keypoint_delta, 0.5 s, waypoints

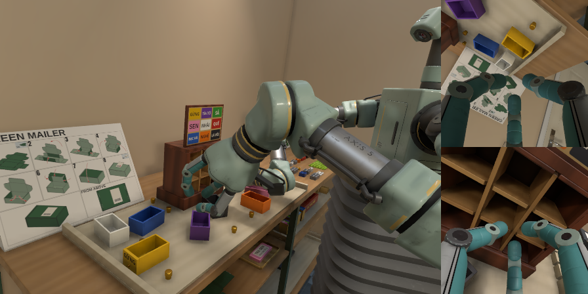R 22 323 937, -82 13 55, 56 2 83, 21, tips 0 -18 146, 16 10 146, -16 9 146. L -19 217 474, -46 77 43, 27 59 -76, 24, tips 0 20 147, 17 -10 147, -17 -10 147. Base. Camera 456, 2 24 97, 100 -9 0

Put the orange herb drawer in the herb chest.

R545449562519607382510639391t500498500i502501500m499501500 L501499500498498504501504497t500500499m500500500 B500500500
